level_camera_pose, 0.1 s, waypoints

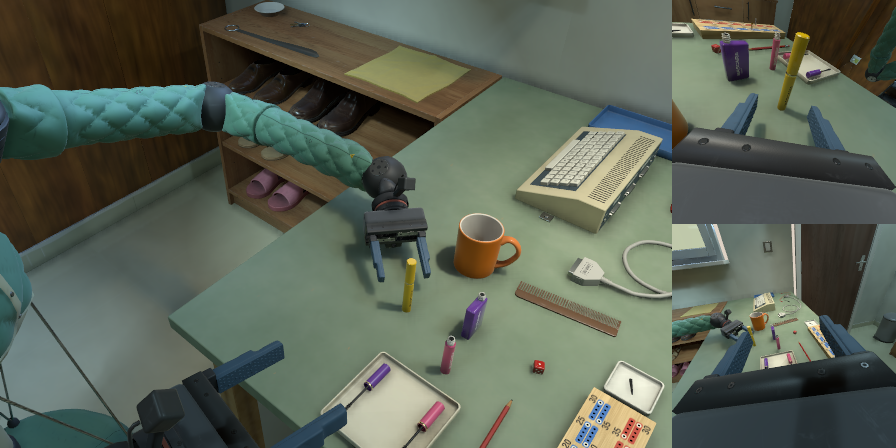R -37 469 311, 79 7 60, 61 -13 -78, 94. L 114 715 703, 11 28 -95, -99 0 -11, 70. Camera 759, 0 65 76, 100 1 0
R491617328579507560561487422094 L529679426511528405401500489070

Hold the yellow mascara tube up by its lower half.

R494619334577507564562518424039 L529682418511527404401500489036
